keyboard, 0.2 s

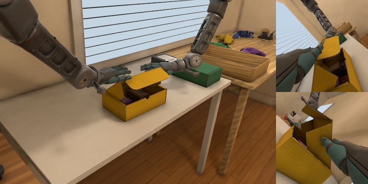R 102 468 1020, -61 79 -7, -71 -58 -41, 29, tips 54 104 74, 28 143 97, 4 153 102, -17 144 98. L -75 399 771, 14 90 41, -51 42 -75, 29, tips 56 -104 74, 28 -143 97, 4 -153 102, -18 -145 97. Base. Camera 1271, 2 46 89, 100 -4 0

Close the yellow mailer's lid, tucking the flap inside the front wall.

R> x3 thumb -1 1 0 L> d43 r4 s13 k5 e1 x1 index -1 0 0
